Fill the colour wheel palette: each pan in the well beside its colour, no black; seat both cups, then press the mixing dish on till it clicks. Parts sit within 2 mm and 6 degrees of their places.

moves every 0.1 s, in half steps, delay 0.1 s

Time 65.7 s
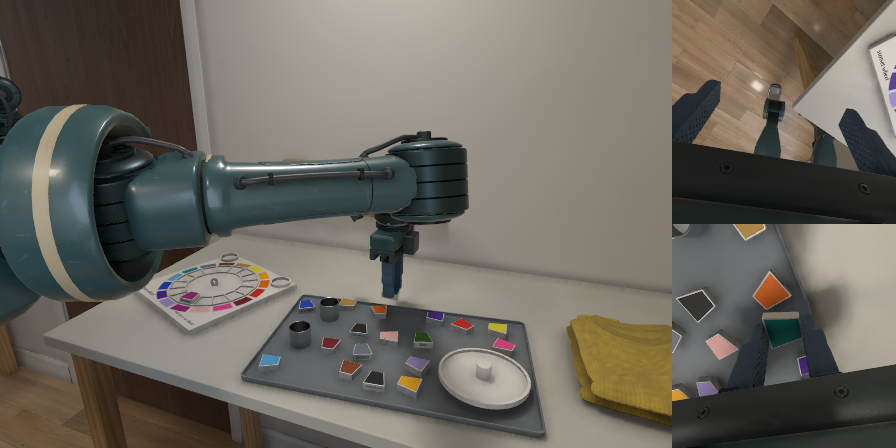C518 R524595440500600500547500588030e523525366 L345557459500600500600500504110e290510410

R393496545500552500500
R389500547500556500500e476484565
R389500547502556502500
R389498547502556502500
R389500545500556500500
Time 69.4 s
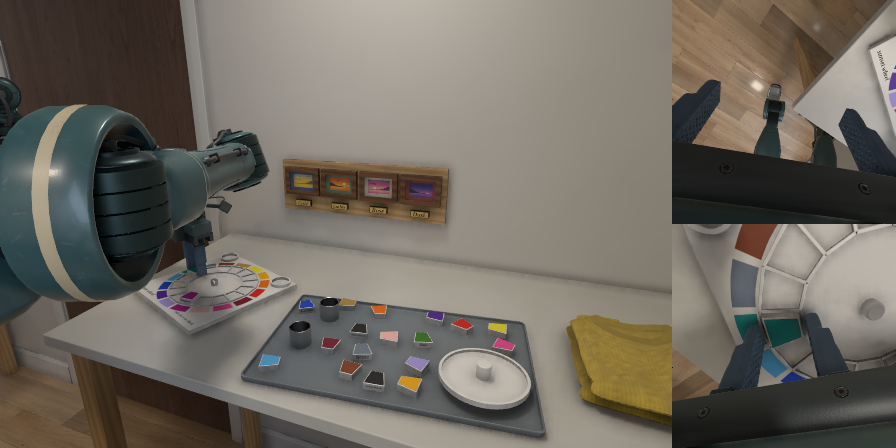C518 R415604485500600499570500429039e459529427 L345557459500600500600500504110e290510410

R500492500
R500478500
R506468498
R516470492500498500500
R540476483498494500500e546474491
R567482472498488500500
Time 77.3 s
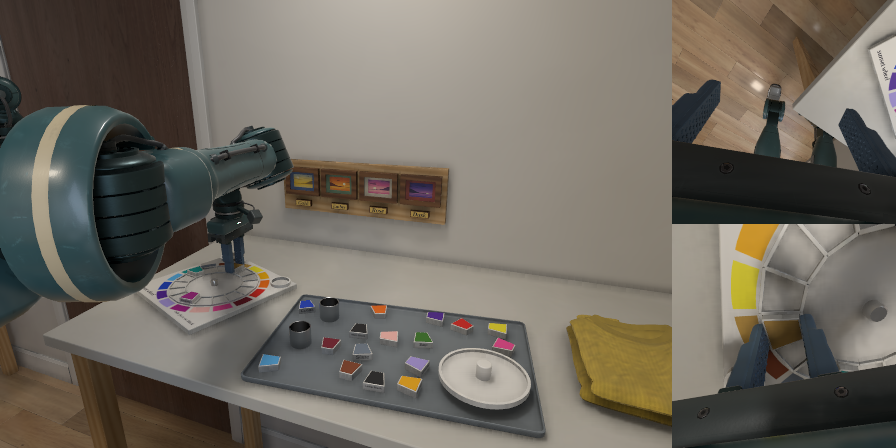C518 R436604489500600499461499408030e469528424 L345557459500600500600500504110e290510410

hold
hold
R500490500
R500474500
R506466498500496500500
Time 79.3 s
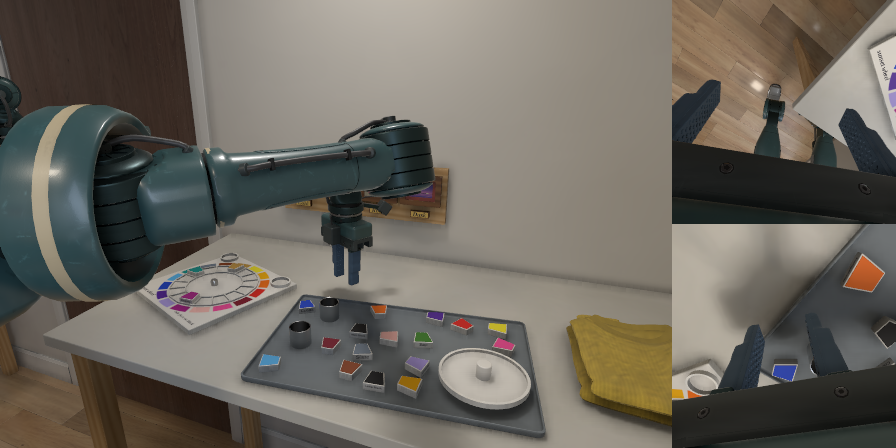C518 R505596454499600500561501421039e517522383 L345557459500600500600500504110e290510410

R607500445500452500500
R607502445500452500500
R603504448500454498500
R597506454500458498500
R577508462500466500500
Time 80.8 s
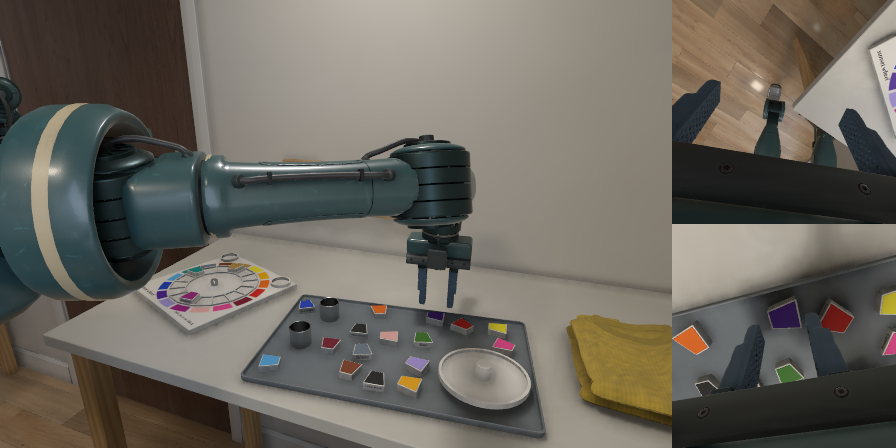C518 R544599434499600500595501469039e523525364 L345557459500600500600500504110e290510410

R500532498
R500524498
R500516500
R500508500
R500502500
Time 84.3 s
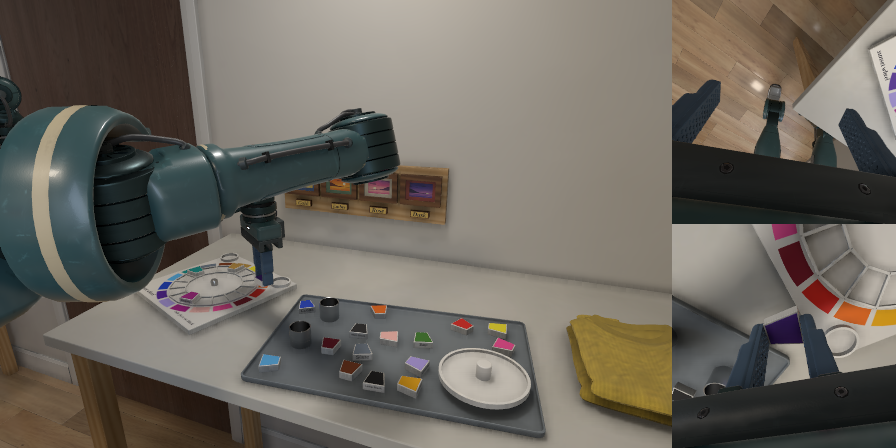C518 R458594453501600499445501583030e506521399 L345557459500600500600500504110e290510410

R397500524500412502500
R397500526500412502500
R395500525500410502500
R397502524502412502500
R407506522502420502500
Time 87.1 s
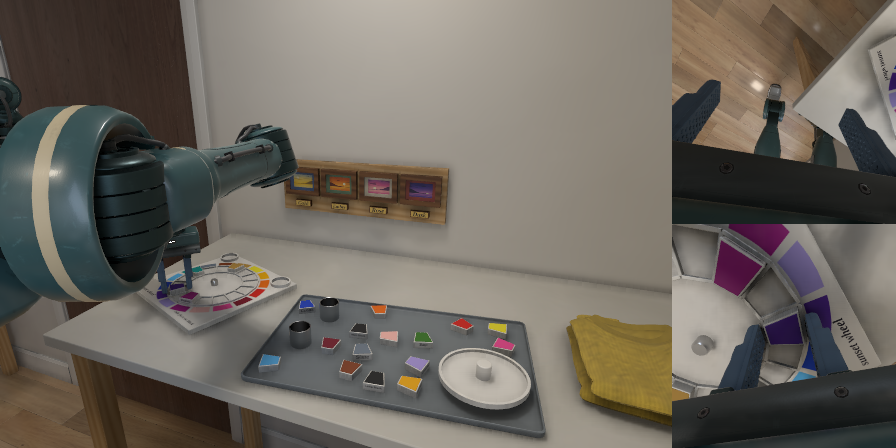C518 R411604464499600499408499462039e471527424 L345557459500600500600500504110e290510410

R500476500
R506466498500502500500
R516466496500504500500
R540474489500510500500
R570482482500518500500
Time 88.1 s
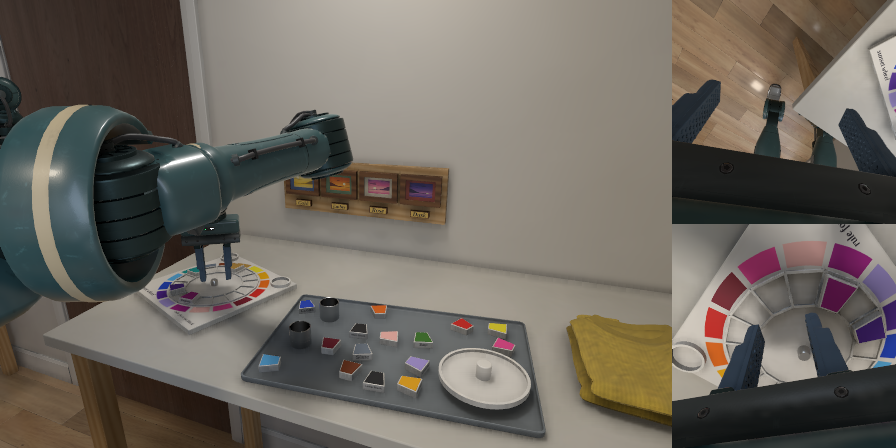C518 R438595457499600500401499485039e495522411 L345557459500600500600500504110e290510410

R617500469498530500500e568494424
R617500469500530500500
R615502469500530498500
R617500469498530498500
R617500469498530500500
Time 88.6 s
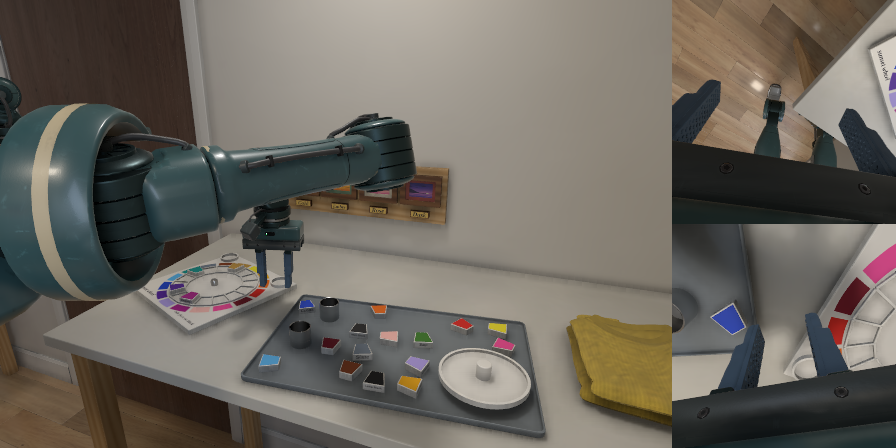C518 R470595449499600500401499514039e514522389 L345557459500600500600500504110e290510410

R617500469500530500500
R617500469500530498500
R619500471498530498500
R617500471498530498500
R617500469500530498500
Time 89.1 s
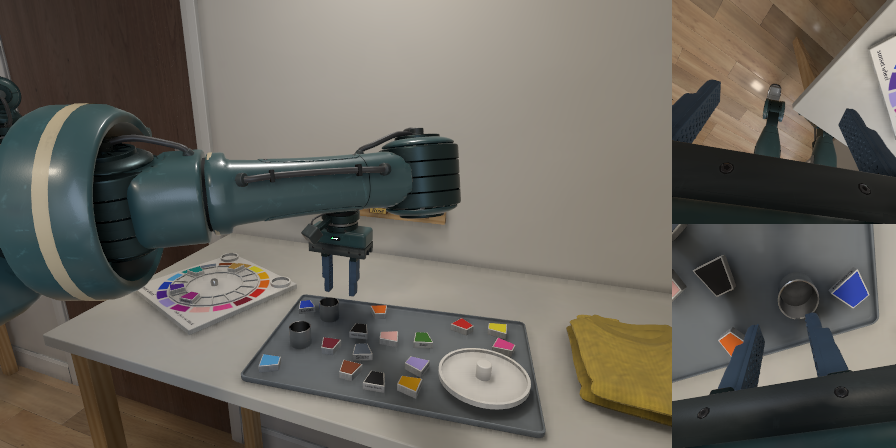C518 R500595441499600500408499539039e522525369 L345557459500600500600500504110e290510410

R619500469500532498500
R619502469500532498500
R617502471500530498500
R613504471500528498500
R607506473500526498500
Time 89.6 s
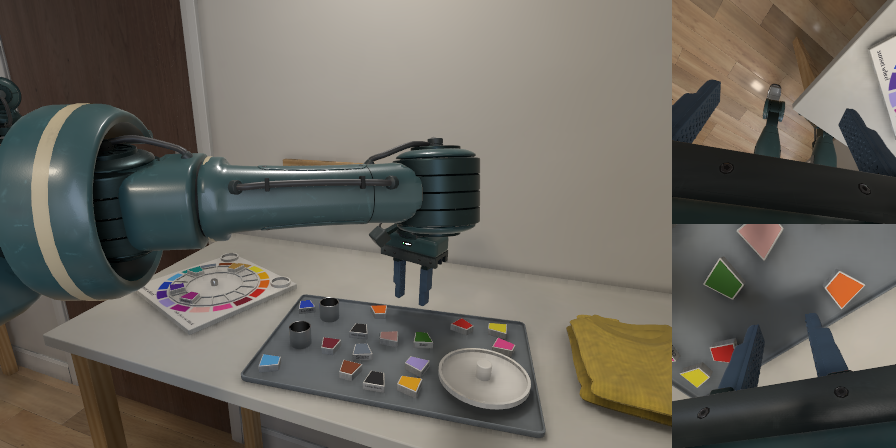C518 R535595432499600499425500566039e524526359 L345557459500600500600500504110e290510410

R587506478500522498500
R558508487500514498500
R530506493500508498500
hold
R502500500
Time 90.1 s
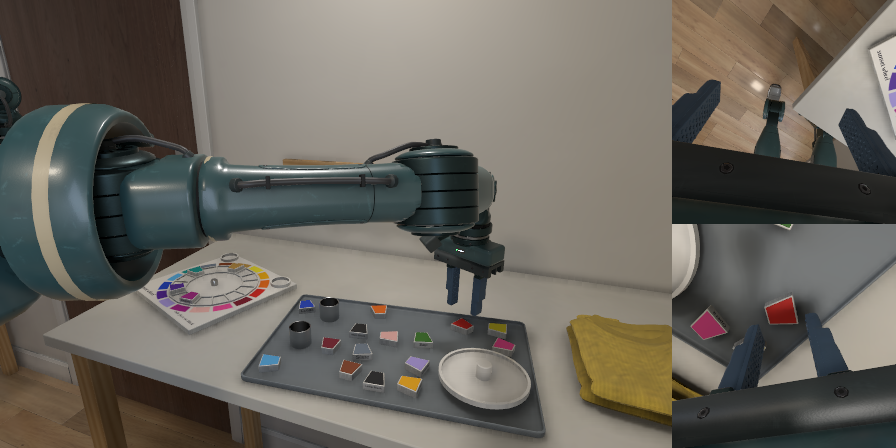C518 R555597426499600500438500578039e524526360 L345557459500600500600500504110e290510410

hold
hold
R496520498
R494540496
R496540496
R500530498
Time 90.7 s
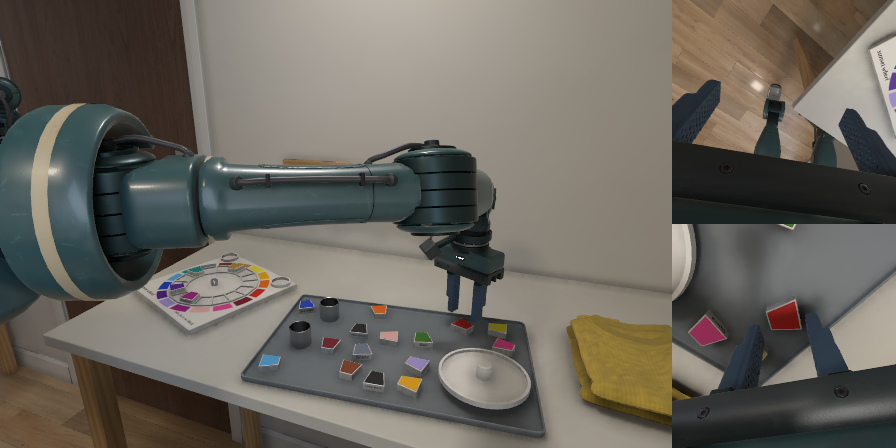C518 R555601426500600500438500579039e524526361 L345557459500600500600500504110e290510410

R500520500
R500512500
hold
hold
R500500500500500500489
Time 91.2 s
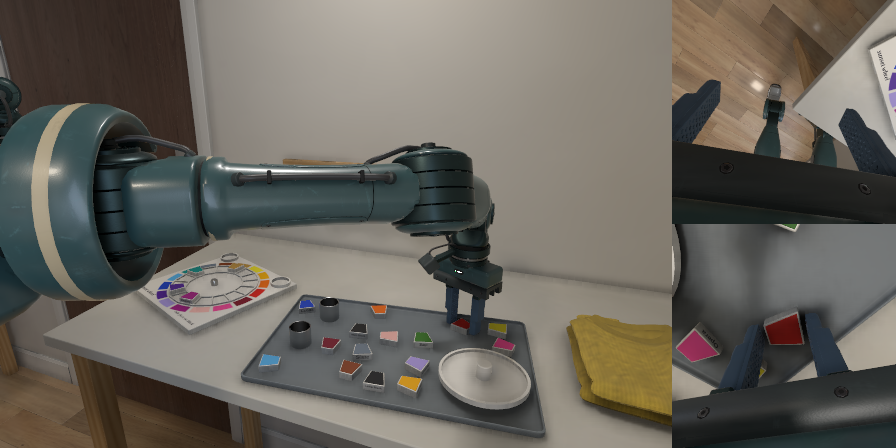C518 R555606426500600500438500579039e523527362 L345557459500600500600500504110e290510410

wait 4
R500500500500500500497
hold
hold
R500478500
R498456500500502500500
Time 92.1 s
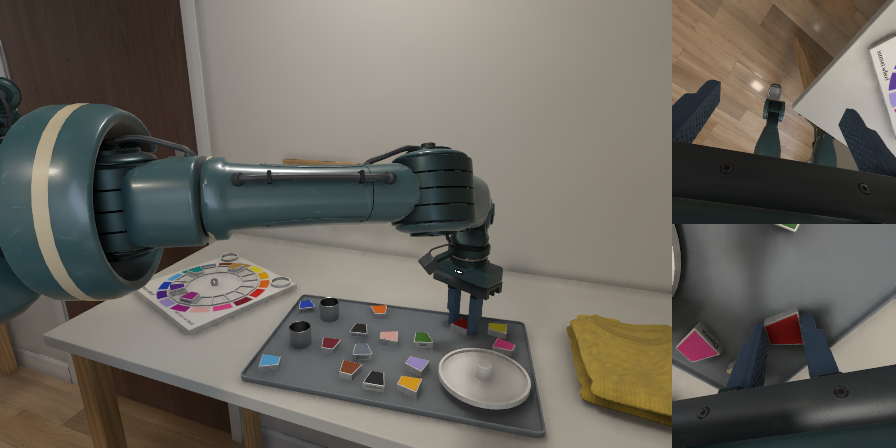C518 R555606426500600500438500579030e523527362 L345557459500600500600500504110e290510410

R488450504500510500500
R474458511500518500500
R444470521500538500500
R417480530500558500500
R397488536500572500500
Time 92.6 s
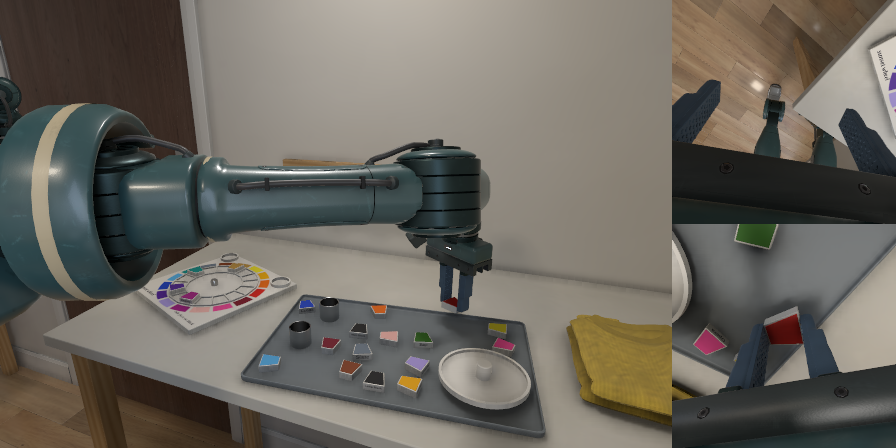C518 R551596427500600500447500585030e524526358 L345557459500600500600500504110e290510410

R387494541500580502500
R381500541500582502500
R381500541500584502500
R383500541500584500500
R383500541500584500500e485494558 Le500500500
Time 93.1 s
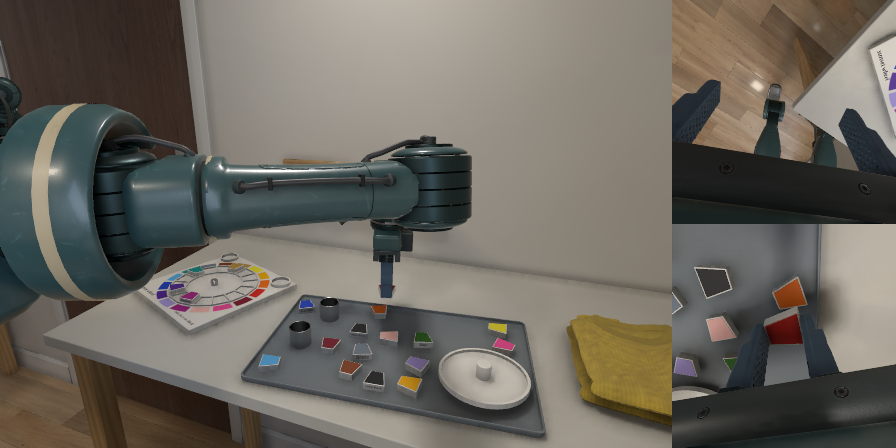C518 R518594439499600499522501598030e523526365 L345557459500600500600500504110e290510410

R383500541500584502500e482492564
R383498543500586502500e476494569
R385502541500584500500
R385500541500584500500
R385500541500584500500
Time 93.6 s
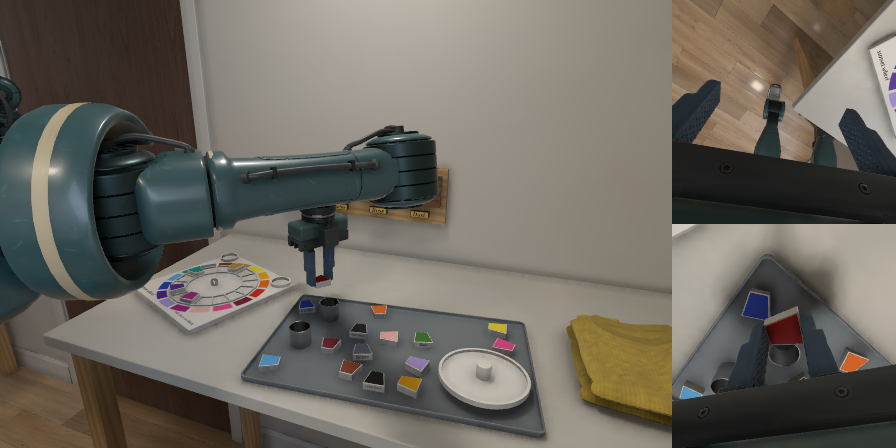C518 R486594450499600499584501554030e517525383 L345557459500600500600500504110e290510410

R385500541500584500500
R387502541500582500500e442496579
R395506539500576500500
R419510530500560500500
R442516519500544500500
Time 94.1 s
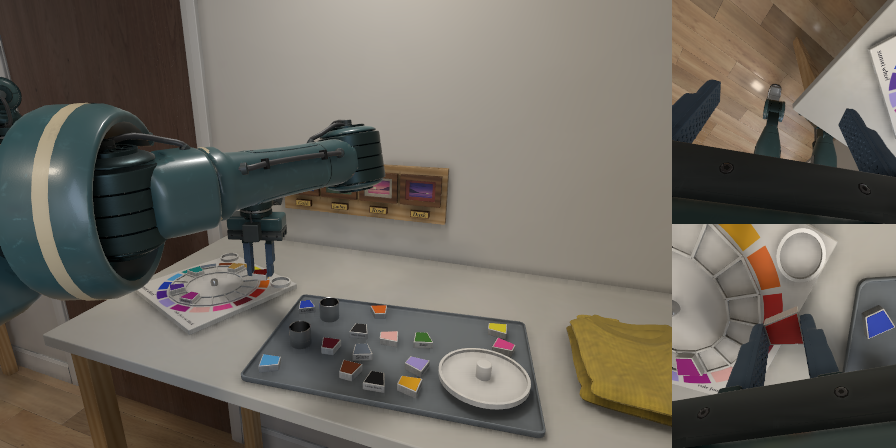C518 R458594460500600499599500488030e502525404 L345557459500600500600500504110e290510410

R470520511500524502500
R490522504
R500514500
hold
R500500500
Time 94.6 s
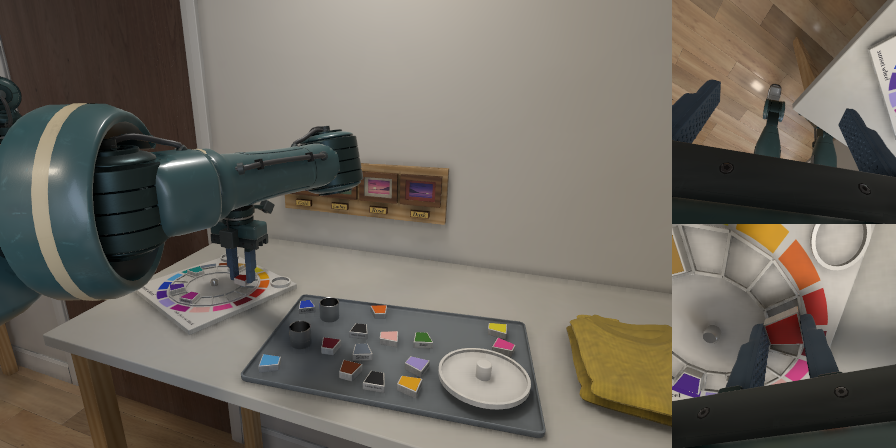C518 R447599464499600499592501461030e496527410 L345557459500600500600500504110e290510410

hold
R500502500
R500510500502500498500
R502520498502500496500
R502520498
R500514500
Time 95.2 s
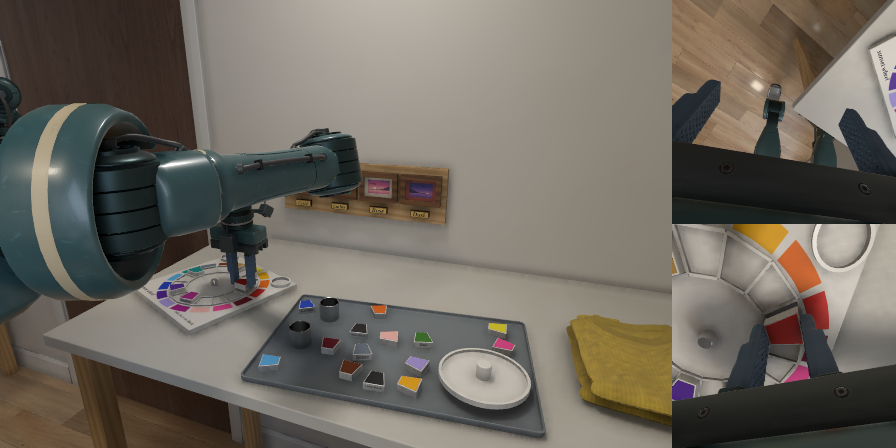C518 R447602464501600500592499461030e496528410 L345557459500600500600500504110e290510410

R500510502
R500508500
hold
hold
R500504500500500500509
hold
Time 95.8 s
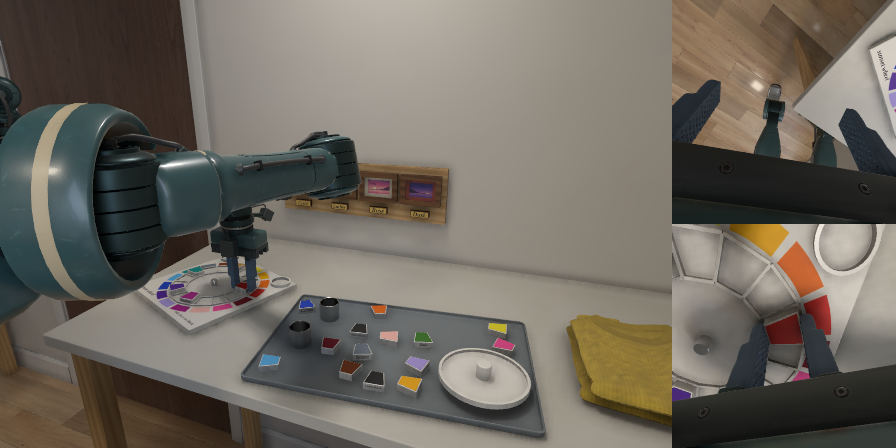C518 R447604464501600500592499461030e496529410 L345557459500600500600500504110e290510410

R500502500
hold
R500490500
R500476500
R506468496
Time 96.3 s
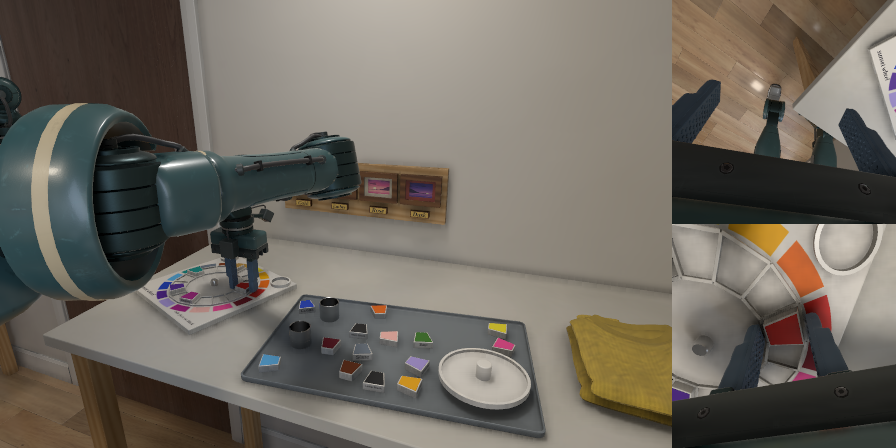C518 R447604464501600500592499461039e496529410 L345557459500600500600500504110e290510410

R516468490
R537474477500496500500
R563480460500494500500
R587488444498492502500
R598494436498490502500
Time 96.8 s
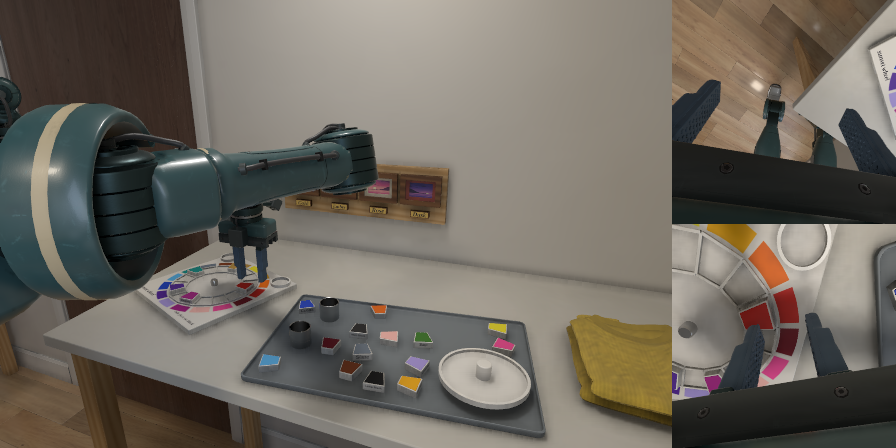C518 R455596459501600500593499463039e504526403 L345557459500600500600500504110e290510410

R604500431500490500500
R606500431500490500500
R606500431498490500500
R606500433498492500500
R604502433500492500500
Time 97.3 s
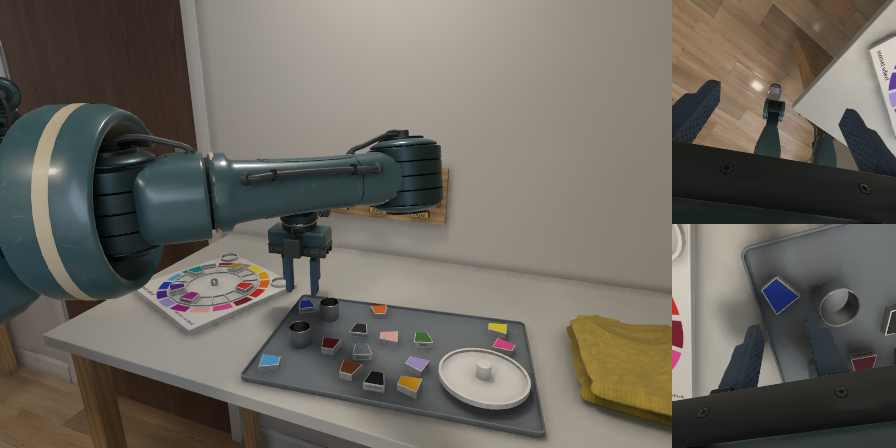C518 R484596440500600500596500472039e520526376 L345557459500600500600500504110e290510410

R606502431500490500500
R602504434498490500500
R597506440498492500500
R579508452500492500500e499504440
R553508467e497506462
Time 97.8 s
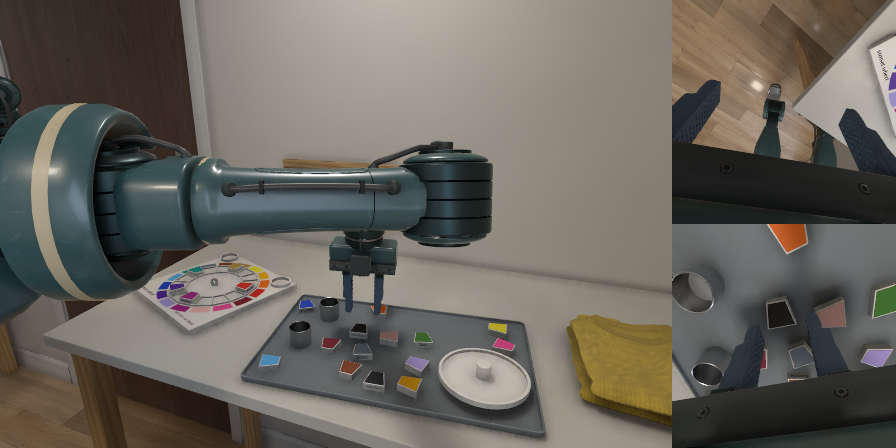C518 R512596422499600500598501480039e524525350 L345557459500600500600500504110e290510410

R528506483e498504482
R510504494e498500494
R502502498e498500500
Re500502502
hold
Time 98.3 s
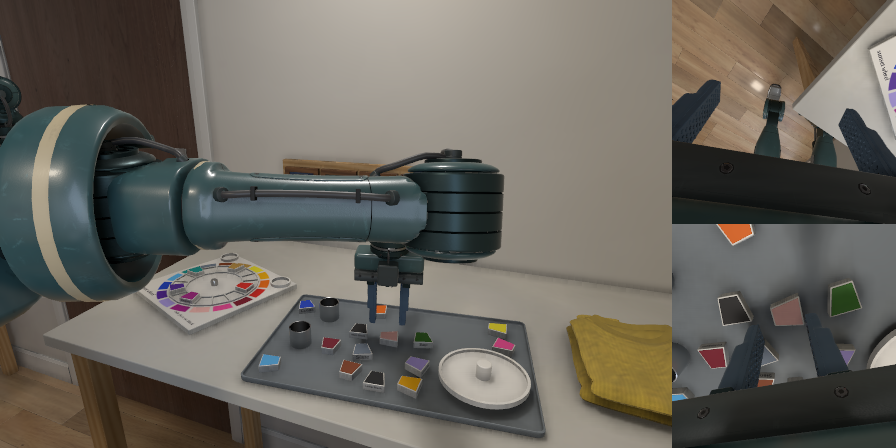C518 R520598418499600500598501483039e524526344 L345557459500600500600500504110e290510410

hold
R502518500500498500500
R504536498498498498500
R504538498
R502530500500500500500
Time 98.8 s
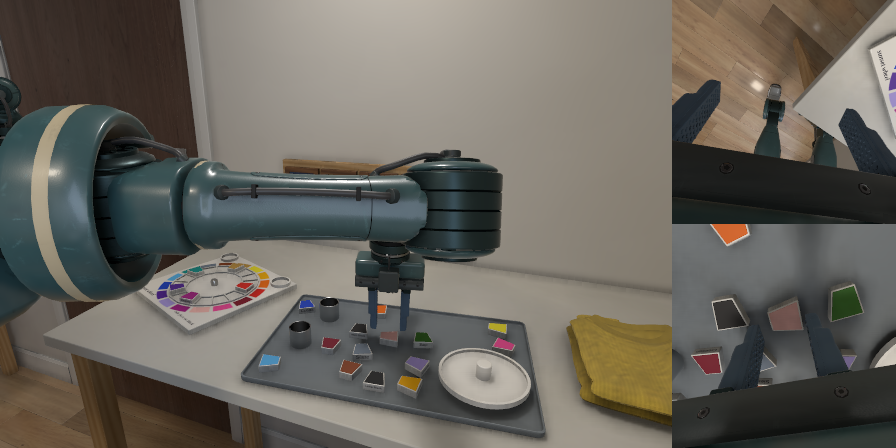C518 R520602417500600499599500483039e524526345 L345557459500600500600500504110e290510410

R500520500
R500512500
hold
hold
R500500500500500500489
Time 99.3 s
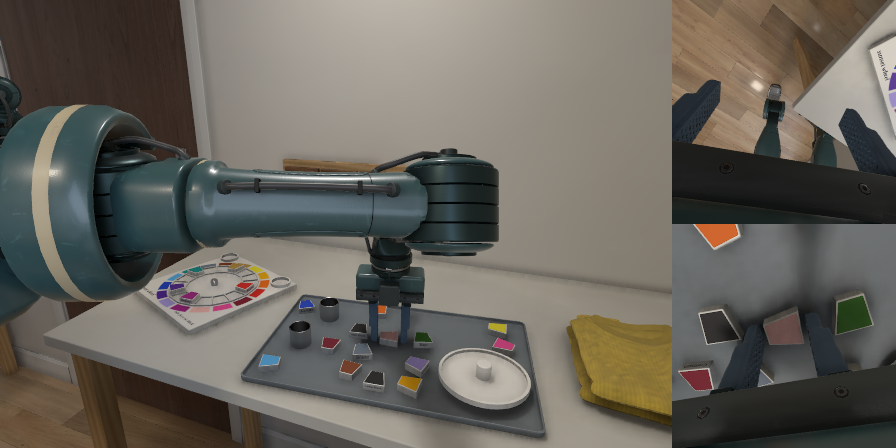C518 R521607417500600499599500483039e524526347 L345557459500600500600500504110e290510410

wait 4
R500500500500500500497
hold
hold
R500478500
R498456502
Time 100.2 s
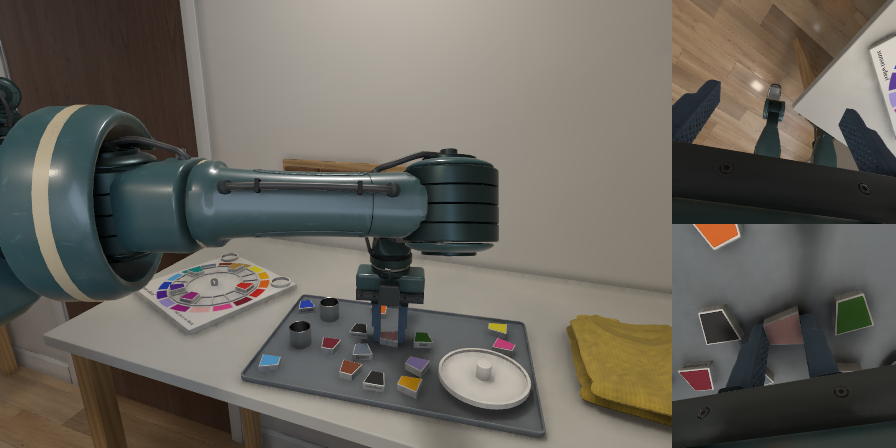C518 R521607417500600499599500483030e524526347 L345557459500600500600500504110e290510410

R488450504500504500500
R474458509500512500500
R446468521500524500500
R421478532500534500500
R401488536500544500500
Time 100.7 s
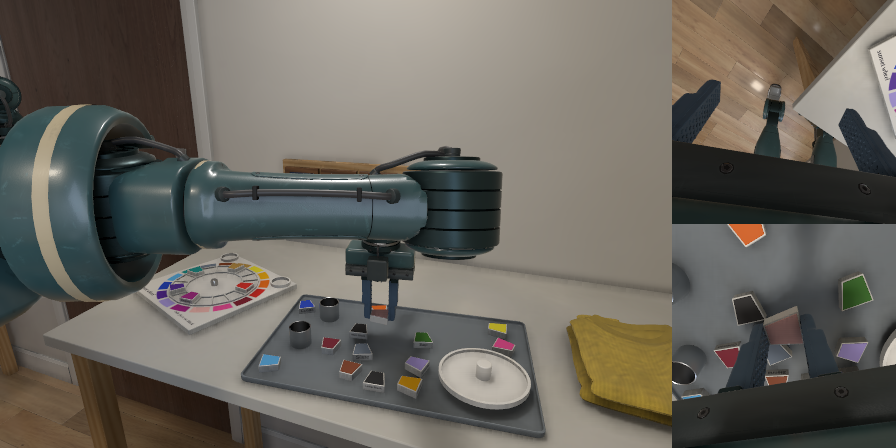C518 R514596420500600499597500474030e524526347 L345557459500600500600500504110e290510410

R391496539500548500500
R387500543500550500500
R389500543500552500500e486496592
R389500541500552502500e478492597
R389500543500550502500e470494599
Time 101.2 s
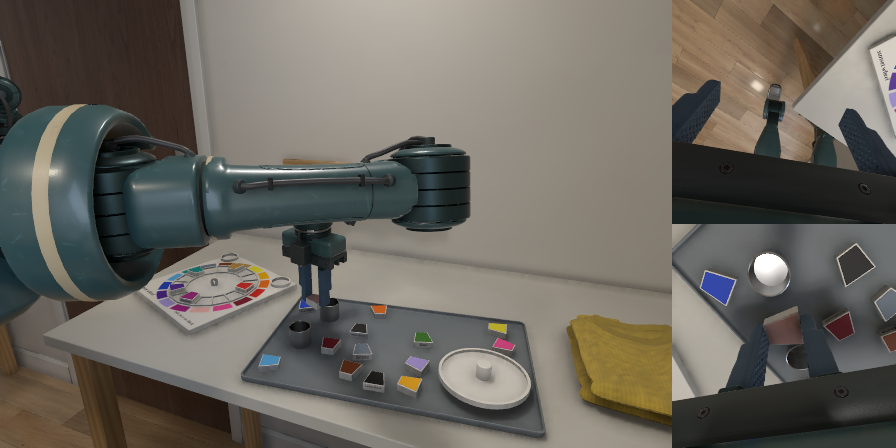C518 R485594431501600499576499435030e522526367 L345557459500600500600500504110e290510410

R389500543500550500500e460498601
R389500543500552500500e450498601
R389498543500552500500e442498597
R389500541500550500500e434500594
R391502541502550500500
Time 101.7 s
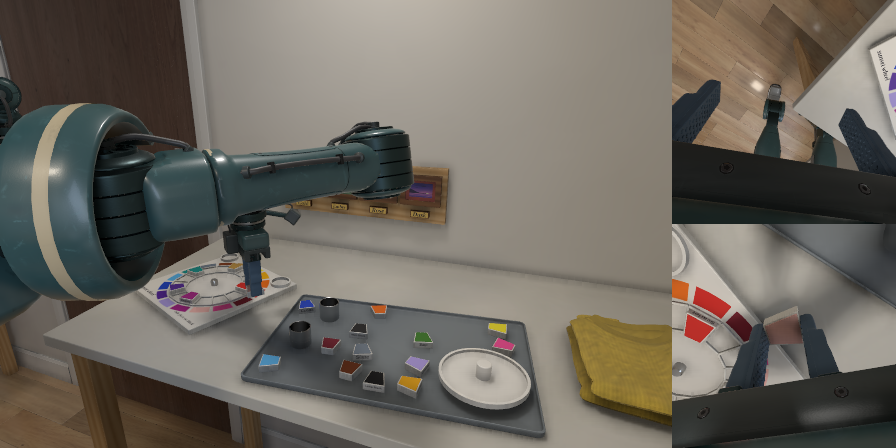C518 R458594441500600499542499409030e510525394 L345557459500600500600500504110e290510410

R399506538502546500500
R421512530502536500500
R444516521500526500500
R472518513500514502500
R490520504
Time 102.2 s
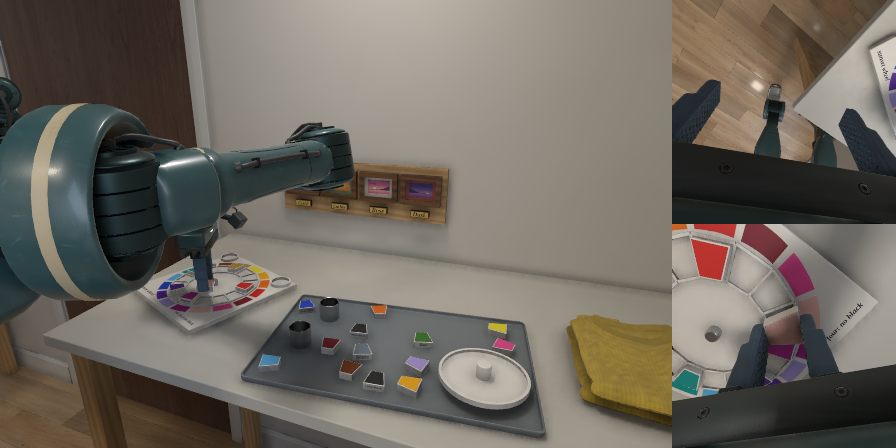C518 R431596451501600500504500400030e493527412 L345557459500600500600500504110e290510410

R500514500
hold
hold
hold
R500510500
R500520500
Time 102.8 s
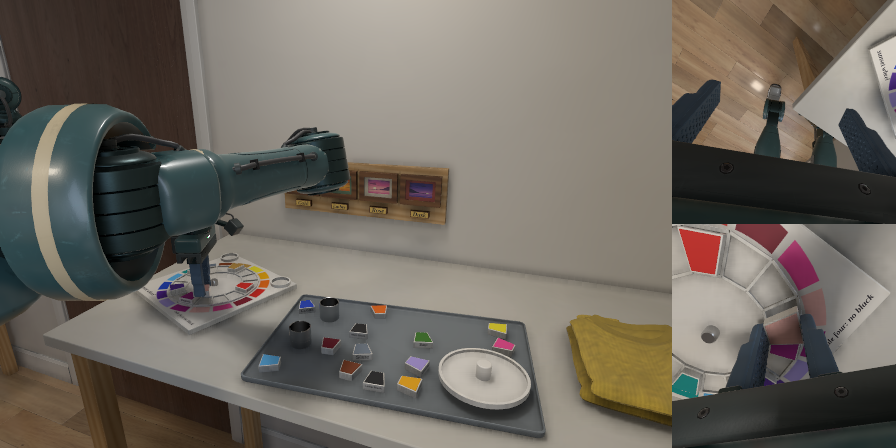C518 R429599452500600500500500400030e492528413 L345557459500600500600500504110e290510410

R500520500
R500514500
R500512500
R500508500
R500504500
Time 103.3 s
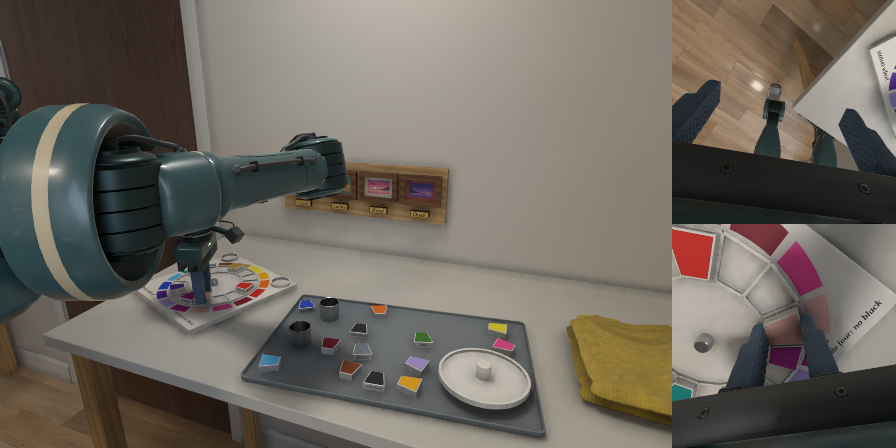C518 R429604452500600500500500400030e491530413 L345557459500600500600500504110e290510410

hold
hold
R500500500500500500509
hold
hold
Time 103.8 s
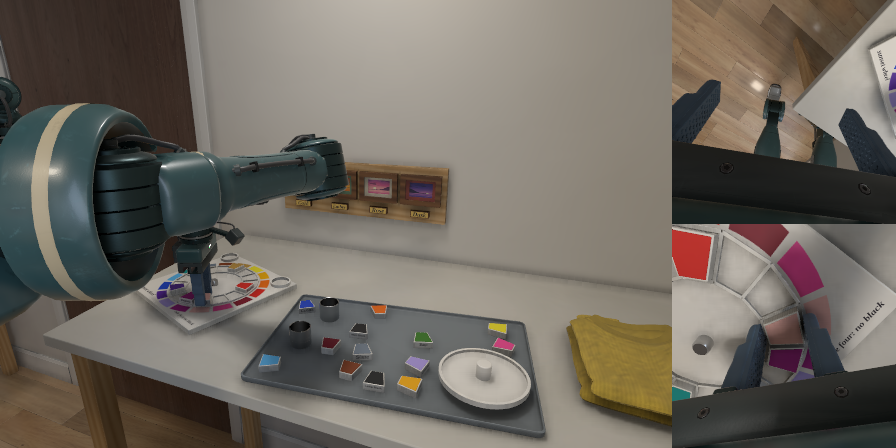C518 R429604452500600500500500400039e491531413 L345557459500600500600500504110e290510410

hold
R500498500
R500484500
R502468498
R508464492500494500500
R516470480500482500500
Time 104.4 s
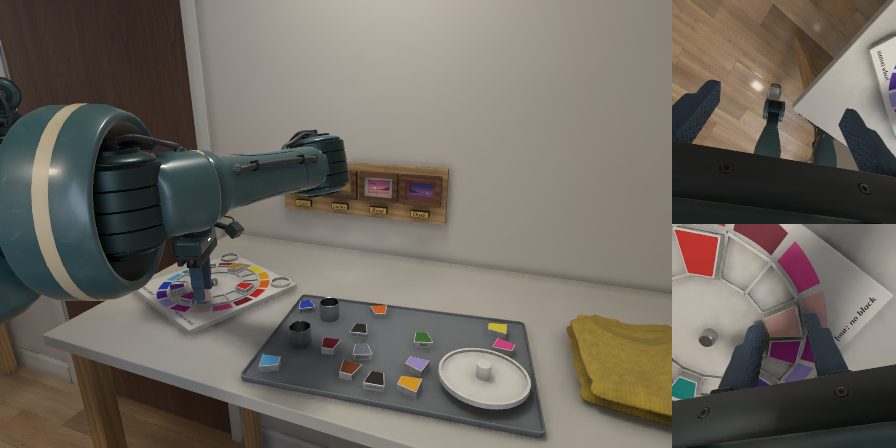C518 R429600452500600500500500400039e492529413 L345557459500600500600500504110e290510410

R533476457498464500500e537480471
R551482437498446500500
R564490420498434500500
R572498412496426502500
R574500410496422502500
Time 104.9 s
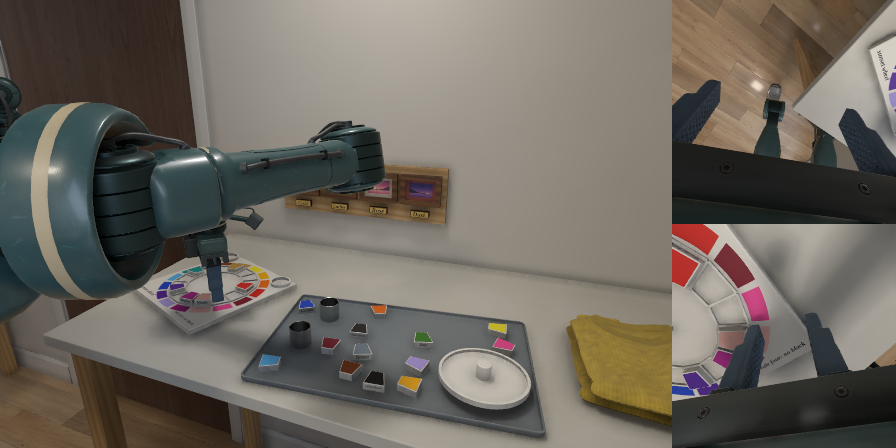C518 R442595436500600499544499410039e504525402 L345557459500600500600500504110e290510410

R572500410496422502500
R572500410496424502500
R572502410496424502500
R566504416498428504500
R558506427498434504500
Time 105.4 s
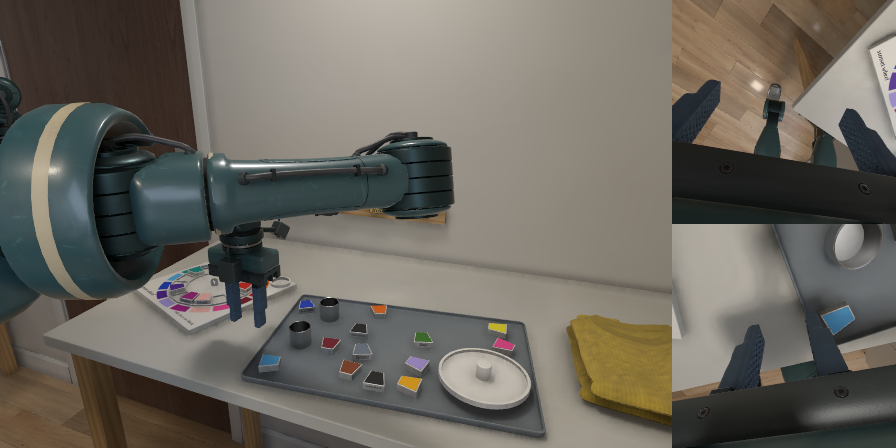C518 R462595412500600496593499462039e521526373 L345557459500600500600500504110e289510410

R543506445498452502500
R527506467498470500500
R512506486498486500500
hold
hold
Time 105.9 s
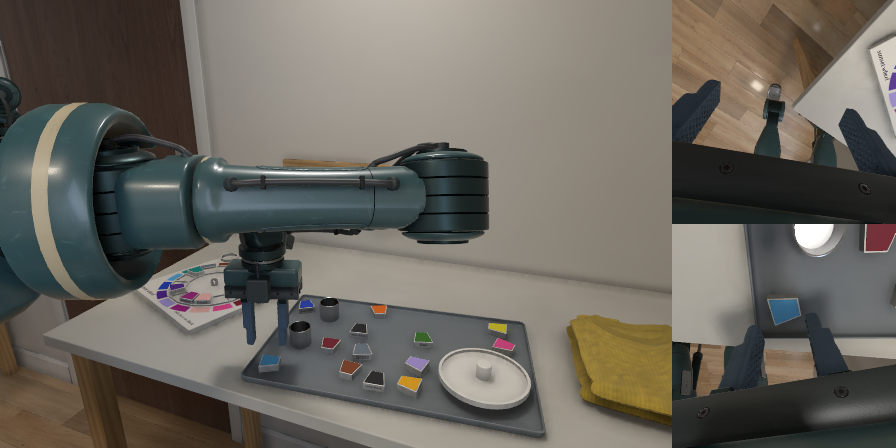C518 R471597401500600494600500494039e524526354 L345557459500600500600500504110e289510410

hold
R504520502
R506540502
R504542500
R500530500
R500518500
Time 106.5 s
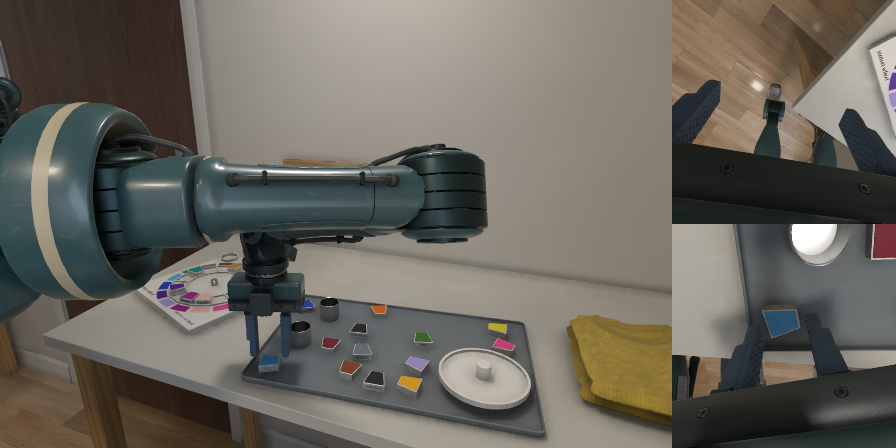C518 R471603402500600494600500493039e524526355 L345557459500600500600500504110e290510410

R500510500
R500506500
hold
hold
R500500500500500500489
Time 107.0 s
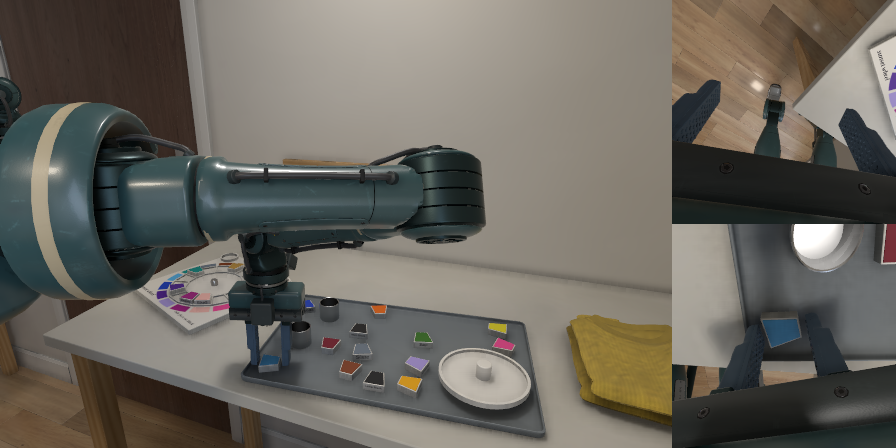C518 R471606402500600494600500493039e524527357 L345557459500600500600500504110e290510410

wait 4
R500500500500500500497
hold
hold
R500478500
R498456502
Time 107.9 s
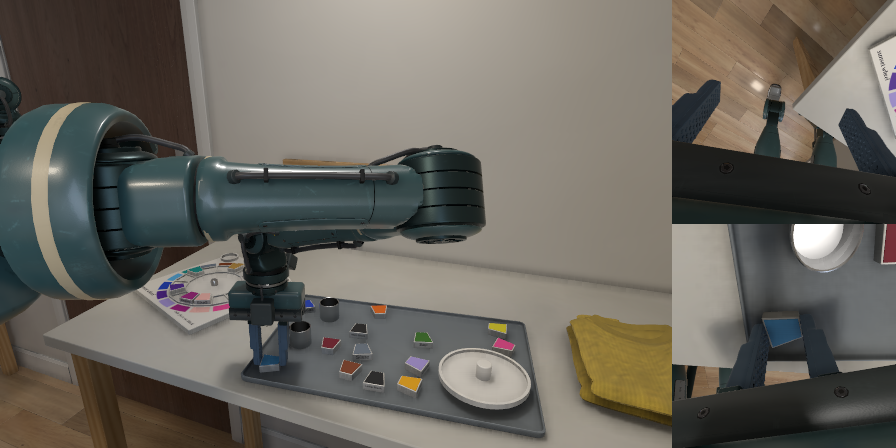C518 R471606402500600494600500493030e524527357 L345557459500600500600500504110e290510410

R492450508500502500500
R485458522500504500500
R467470545500506500500
R450480567500508500500e482494602
R438490584498510500500e469490625
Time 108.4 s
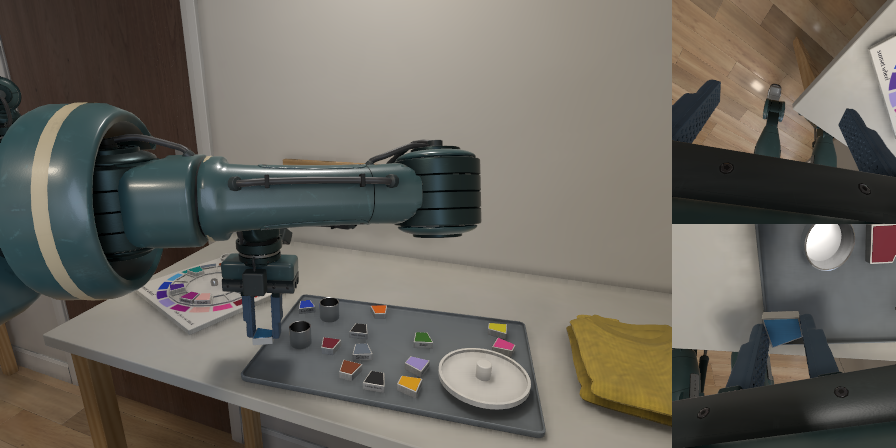C518 R467595407500600495600500490030e524526361 L345557459500600500600500504110e290510410

R432498594500512500500e455490629
R428500596500512500500e443494619
R426500598502510500500e437496610
R426500598502510500500e432498598
R428500596502512500500e424500590
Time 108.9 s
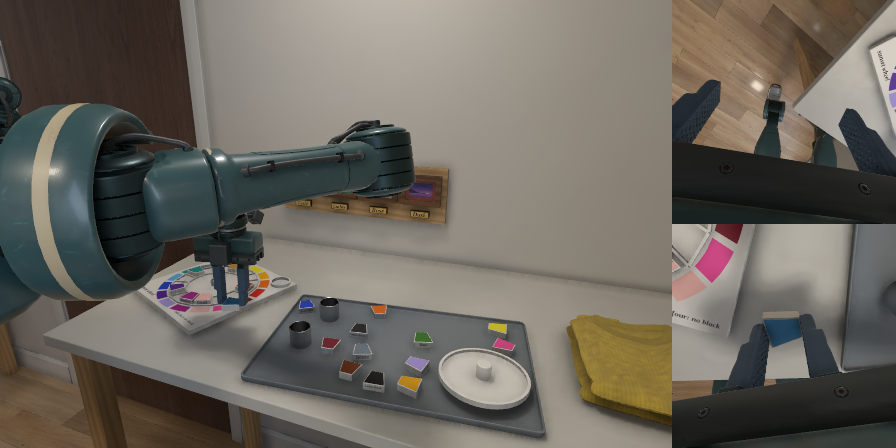C518 R448594432499600494598500480030e511524394 L345557459500600500600500504110e290510410

R428500596500512500500
R428502598502512500500
R428502598502512500500
R428502598502510500500
R430502596502510500500
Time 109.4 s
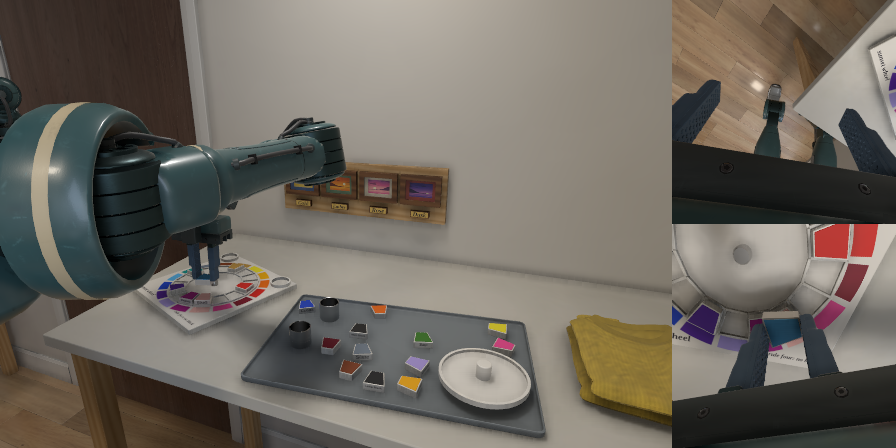C518 R428594458498600494595500469030e488525416 L345557459500600500600500504110e290510410

R434506588502510498500
R450510571502508498500
R465516549502506500500
R485522526
R498522510
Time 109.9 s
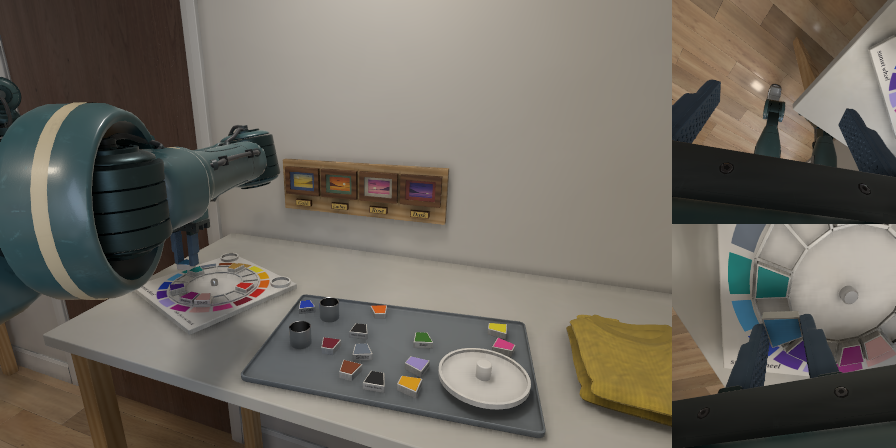C518 R412596478498600494592499461030e463529426 L345557459500600500600500504110e290510410

R502514502
R502506500502500500500
hold
hold
R498510498
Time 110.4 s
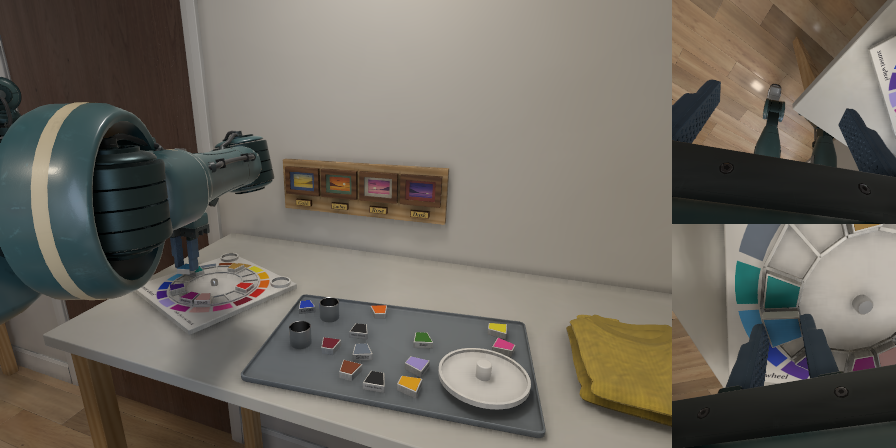C518 R412599479498600495592500461030e461530426 L345557459500600500600500504110e290510410

R494518494500498500500
R494518494
R498512498
R500510500
R500510500
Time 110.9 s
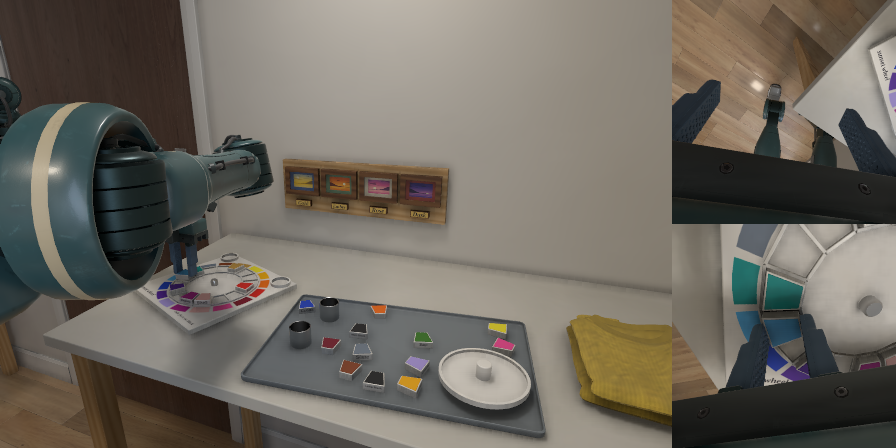C518 R411602479498600495592500462030e461532426 L345557459500600500600500504110e290510410

hold
hold
R500502500498500500509
hold
hold
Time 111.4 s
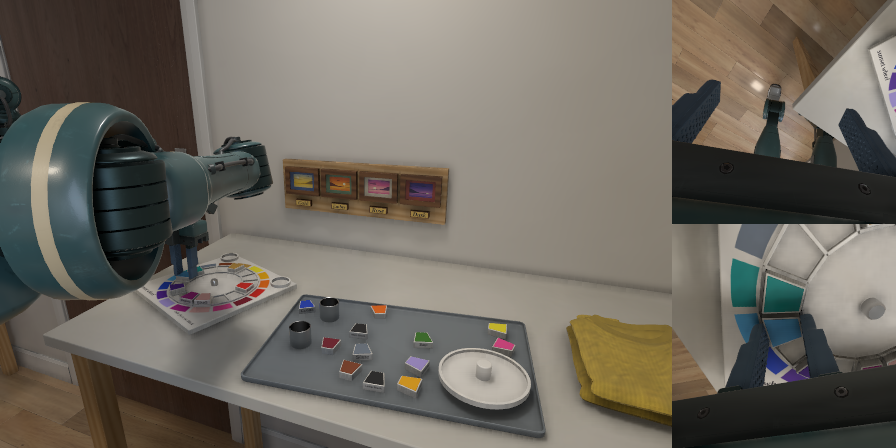C518 R411603478498600494592500462035e460533426 L345557459500600500600500504110e290510410

hold
R502496500
R500486500
R502474500
R510470492
